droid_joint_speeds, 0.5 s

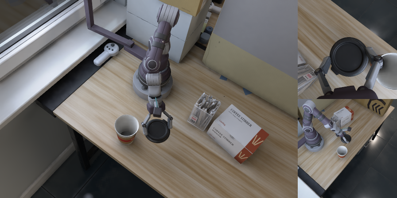R joints -47 11 -27 130 -21 12 158, 229 167 144, 30 41 -86, 81 -59 0, 76. Camera 621 313 965, -48 -25 -84, -58 81 9

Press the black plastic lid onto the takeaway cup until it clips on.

[0.15, -0.07, -0.10, 0.07, -0.09, 0.06, -0.18, 0.35]
